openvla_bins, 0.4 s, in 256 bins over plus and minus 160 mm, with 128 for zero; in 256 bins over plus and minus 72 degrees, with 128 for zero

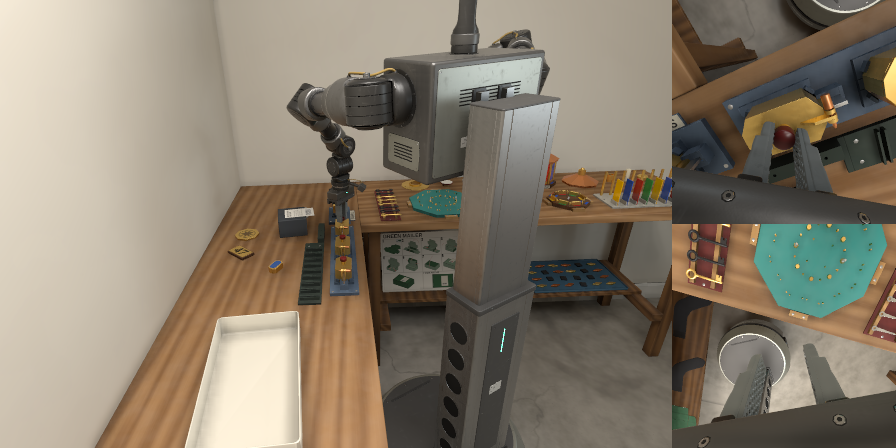R 421 -279 1636, 4 90 44, 87 -25 43, 40. L 23 -24 1610, 4 90 44, -59 38 -71, 21. Base. Camera 762, -4 -90 -43

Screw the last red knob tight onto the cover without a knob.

128 128 128 128 128 128 92 128 127 128 128 128 128 82 128 128 128
